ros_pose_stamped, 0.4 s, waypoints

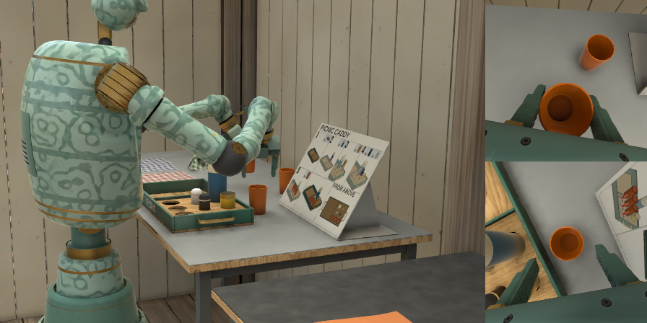R 518 -8 135, 8 34 -94, 97 -24 0, 80. L 620 303 133, 55 -13 -82, -24 -97 0, 58. Base. Camera -282 -1869 556, 37 91 -19, 93 -37 0
right_pose: {position: {x: 0.5177, y: -0.0080, z: 0.1346}, orientation: {x: -0.775, y: -0.607, z: -0.139, w: 0.108}}
right_gripper: {position: 0.0800}
left_pose: {position: {x: 0.6199, y: 0.3025, z: 0.1328}, orientation: {x: 0.948, y: -0.115, z: 0.296, w: 0.035}}
left_gripper: {position: 0.0576}
base: {forward: 0.0000, left: 0.0000, turn_left: 0.000}

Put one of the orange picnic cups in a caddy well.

right_pose: {position: {x: 0.5178, y: -0.0081, z: 0.1346}, orientation: {x: -0.775, y: -0.607, z: -0.139, w: 0.108}}
left_pose: {position: {x: 0.5207, y: 0.2654, z: 0.1369}, orientation: {x: 0.895, y: -0.335, z: 0.276, w: 0.106}}
left_gripper: {position: 0.0548}
base: {forward: 0.0000, left: -0.0001, turn_left: 0.000}
